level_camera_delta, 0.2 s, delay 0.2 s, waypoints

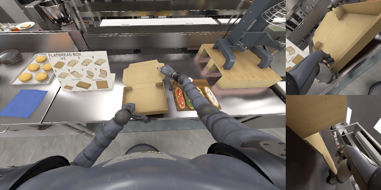R 164 604 639, -16 64 75, -81 -52 27, 30, tips 17 16 107, 16 78 107, 6 44 74, -10 41 66, -22 39 60. L -71 631 258, 0 100 -2, -10 -2 -100, 25, tips 14 -27 124, 20 -68 125, 5 -66 124, -13 -63 121, -28 -68 110. Base. Head -4 57. Camera 676, 0 84 55, 100 0 0

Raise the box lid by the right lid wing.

R500500500500500500500t500500500i500500500m500500499r500500500l500500500 L510465515492524505571t500538499i500465501m499462501r500459501l500468495 B500500501
